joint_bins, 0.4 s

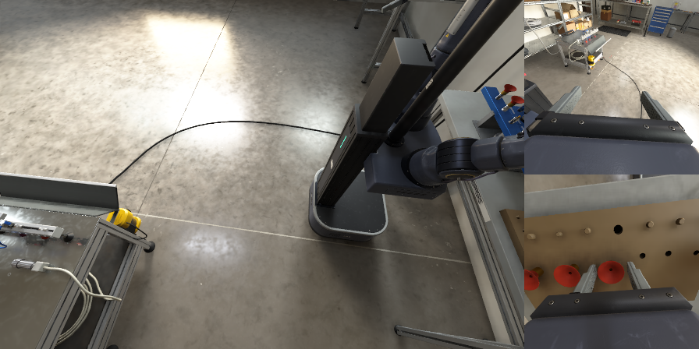R joints 1 29 -43 93 5 52 -40, 413 -465 23, 0 0 -100, 1 100 0, 56. L joints 113 -11 11 101 -58 89 -69, -169 475 297, -86 -32 -41, -35 94 0, 110. Torso joints 485. Base. Camera -504 -668 735, -7 49 -87, 99 14 0

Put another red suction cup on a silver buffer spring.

128 128 128 128 128 128 128 37 128 128 128 128 128 128 128 255 128 128 128 128
